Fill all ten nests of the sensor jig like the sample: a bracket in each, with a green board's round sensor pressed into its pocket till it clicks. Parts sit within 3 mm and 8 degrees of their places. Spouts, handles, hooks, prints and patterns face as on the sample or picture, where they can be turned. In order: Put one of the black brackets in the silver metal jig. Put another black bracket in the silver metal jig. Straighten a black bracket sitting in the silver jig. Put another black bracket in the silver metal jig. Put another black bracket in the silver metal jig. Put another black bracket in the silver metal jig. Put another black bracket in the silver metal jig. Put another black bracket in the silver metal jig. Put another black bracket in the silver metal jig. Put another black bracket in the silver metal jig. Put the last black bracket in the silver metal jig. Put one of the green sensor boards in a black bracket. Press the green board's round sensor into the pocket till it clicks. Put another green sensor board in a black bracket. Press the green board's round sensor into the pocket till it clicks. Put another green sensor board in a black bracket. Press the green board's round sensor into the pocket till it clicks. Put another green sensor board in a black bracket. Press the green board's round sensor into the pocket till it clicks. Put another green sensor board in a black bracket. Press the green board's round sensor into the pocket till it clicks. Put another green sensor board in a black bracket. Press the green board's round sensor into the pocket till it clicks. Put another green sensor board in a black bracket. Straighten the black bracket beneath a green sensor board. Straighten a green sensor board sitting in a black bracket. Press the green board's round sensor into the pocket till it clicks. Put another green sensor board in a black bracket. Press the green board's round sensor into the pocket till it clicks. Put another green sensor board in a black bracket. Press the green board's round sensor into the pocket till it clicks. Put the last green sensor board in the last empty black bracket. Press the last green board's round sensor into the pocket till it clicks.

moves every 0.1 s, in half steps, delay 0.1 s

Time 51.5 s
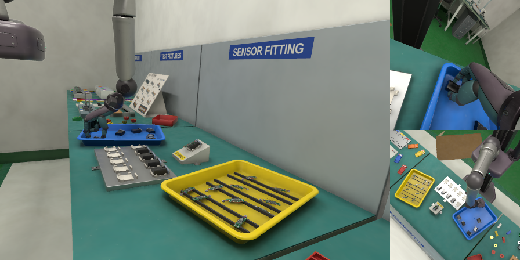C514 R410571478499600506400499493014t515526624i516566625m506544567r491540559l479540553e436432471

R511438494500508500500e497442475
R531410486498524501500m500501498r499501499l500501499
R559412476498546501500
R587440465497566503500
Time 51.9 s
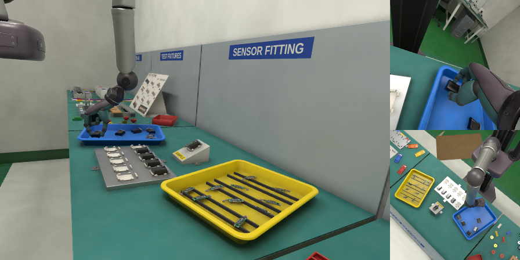C514 R413560477499600506400499500014t515526624i516566625m506544564r490541557l478541552e436420464

R605472461495580504500r500501499
R613492458495586504500e561498407
R614498458494588502500e557502406
R614500458494588502500
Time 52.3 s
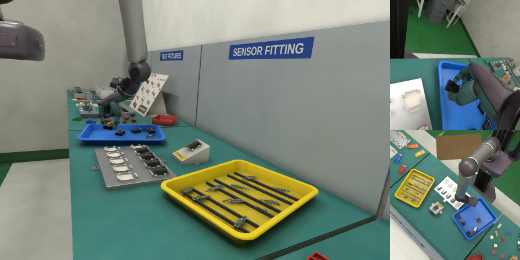C514 R428555471500600504408498539014t515526624i516566625m506545563r490542556l478542551e443418453

R611508459496586501500
R605522461496582500500
R584538467497566499500
R552550479497542499500
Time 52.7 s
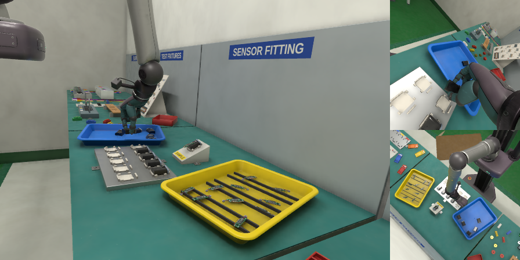C514 R447556464499600501439499579014t515526624i516566625m506545563r490542556l478542551e451419439

R522548490
R506532498
hold
hold
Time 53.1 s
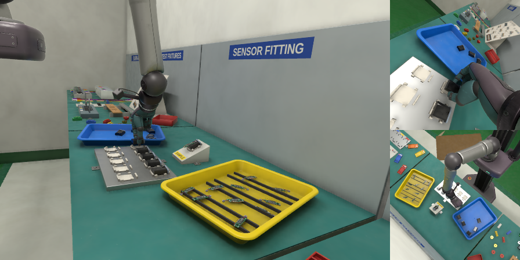C514 R454565462500600500454500589014t515526624i516566625m506545563r490542556l478542551e455427434

hold
R497506499
R497512499
R498516501
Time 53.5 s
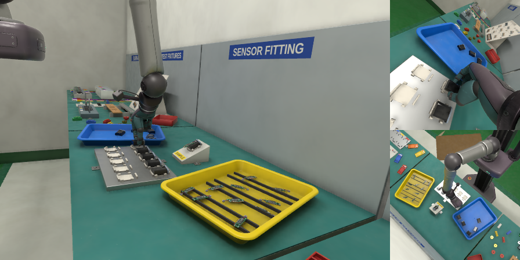C514 R454566462500600500454500589014t515526624i516566625m506545563r490542556l478542551e456427434

R497516499t501508498i501491498
Rt500503499i500497499
R499504498t500499500i500501500
Rt500497500i500503500
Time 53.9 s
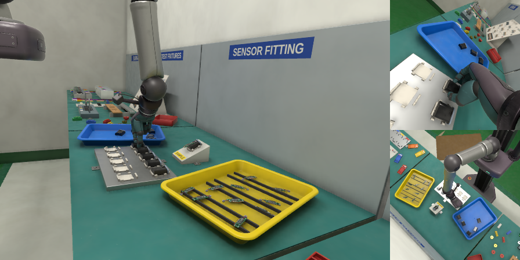C514 R454568462500600500454500589016t515525624i515566625m506545563r490542556l478542551e456429434

Rt500495500i500505500
Rt500494500i500507500m500499505r500500503l500499502
Rt500497500i500505500m500500506r500499504l501498506
Ri500502500m500500506r500500505
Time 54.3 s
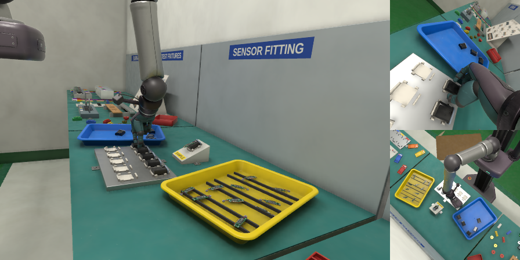C514 R454568462500600500454500589024t515520624i515573625m506544566r490542558l478541552e456429434

R499496498m500500506r500500504l500499502
R499482498m500499505r500500503l500500502
R496462501500498500500e489468498
R487442518502488499500m500500502r500500502
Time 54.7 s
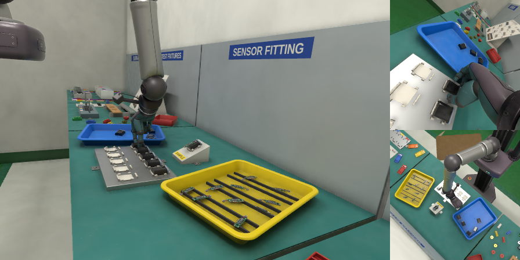C514 R454566462500600500454500589024t515520624i515574625m506543573r490542563l478539557e456429434

R472432540502476499500t500498500i500502500r500500502l500500502
R452448578504456499500
R432470610504440500500r500499501
R420492630504428499500r500499501
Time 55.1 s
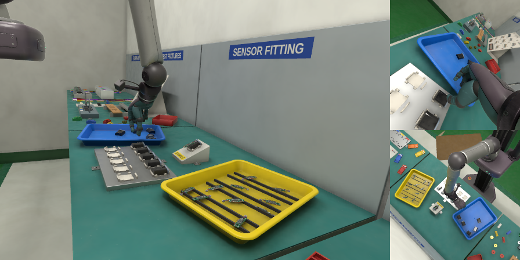C514 R449557470501600501440499580027t515518624i515576625m506543574r490542565l478539559e451420439

R416498636504424499500l501500500e439518618
R416500636505422496500r500499501e434524614
R416500636506422498500e428530610
R420504628505426496500e424536605
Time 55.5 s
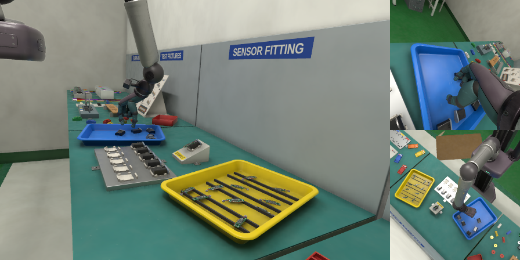C514 R434556497501600504409499541027t515518624i515576625m506544574r490540566l479539559e438423464

R427512614505434496500e430546592
R449524581503454497500
R470534545502474499500
R488528515502490499500
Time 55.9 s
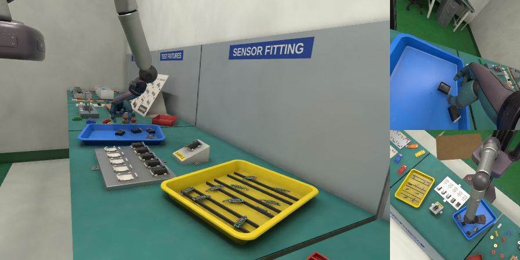C514 R424559513501600506401500512027t515518624i515576625m506544574r490540566l479539559e429429475

hold
R499504498
hold
hold
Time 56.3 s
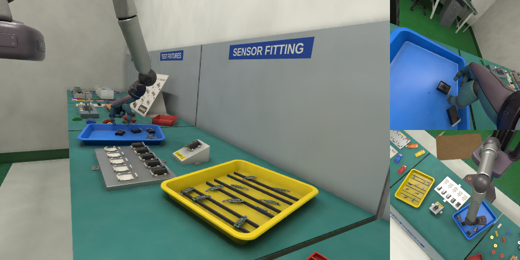C514 R424562514501600507400500509027t515518624i515576625m506544574r490540566l479539559e428433477

hold
R498508490
R498518484
R497530482
R499536485
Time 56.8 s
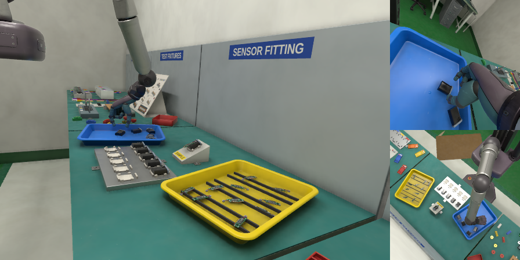C514 R423564513501600507400500509027t515518624i515576625m506544574r490540566l479539559e429433477

R499536492
R500534494
hold
R499510496
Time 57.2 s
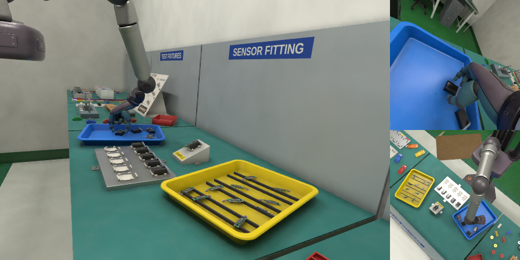C514 R423570511501600507400500509027t515518624i515576625m506544574r490540566l479539559e430438478

hold
Rt500505500i500495500
hold
Ri500495500
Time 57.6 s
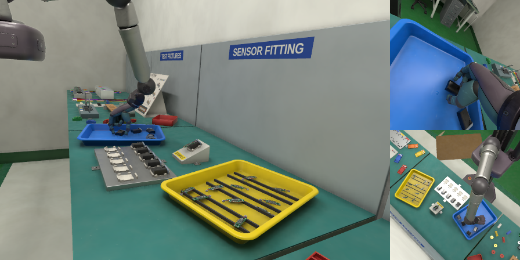C514 R423571511501600507400500509024t515520624i515574626m506544574r490540566l479539559e430440478

Rt500503500i500495500
Rt500503500i500495500
Rt500503500i500494500
Rt500504500i500494500
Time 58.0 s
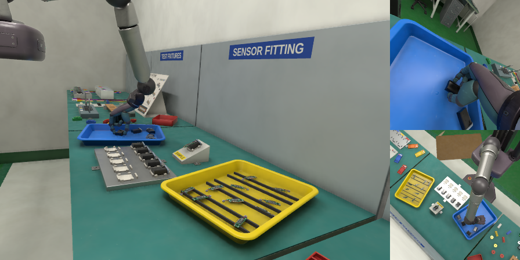C514 R423571511501600507400500509018t515524624i515570626m506544574r490540566l479539559e430440478

Rt500504500i500494500
R501500497t500502500i500496499
Rt500506498i501492497m500500498r500500498l500500499
Rt501511497i502488496m500500497r500500497l500500497
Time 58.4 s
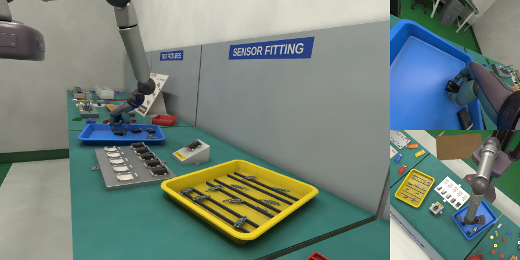C514 R423571511500600507400500509015t515525625i515567626m506544574r490540566l479539559e430440478

Rm500500497r500500497
Rt501512497m500500497r500500497l501500497
Rm500500497r500500497
Rm500500497r500500497l501501498
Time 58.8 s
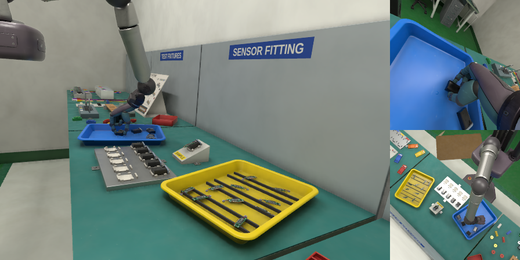C514 R423571511501600507400500509014t515525624i515565625m507544570r490540562l479539556e430440478

Rt501511498m500500497r500500497l500500498
hold
Rm500500497r500501497l500500498
hold
R499488498m500500497l500501498
